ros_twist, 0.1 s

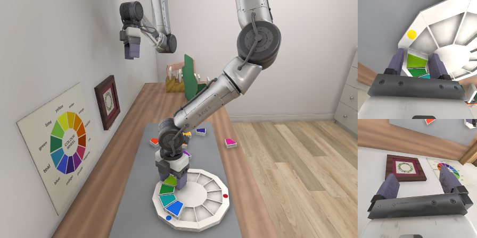R 259 -89 368, 22 19 -96, 15 96 22, 94. L 345 330 36, 0 0 -100, -31 95 0, 58. Base. Camera 603 768 514, -49 -74 -45, -82 57 -4

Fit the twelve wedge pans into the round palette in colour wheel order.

right_twist: {linear: {x: 0.000, y: 0.000, z: 0.000}, angular: {x: 0.00, y: 0.00, z: 0.00}}
right_gripper: {position: 0.094}
left_twist: {linear: {x: 0.000, y: -0.001, z: 0.024}, angular: {x: 0.00, y: 0.00, z: 0.00}}
left_gripper: {position: 0.058}
cmd_vel: {linear: {x: 0.000, y: 0.000}, angular: {z: 0.00}}
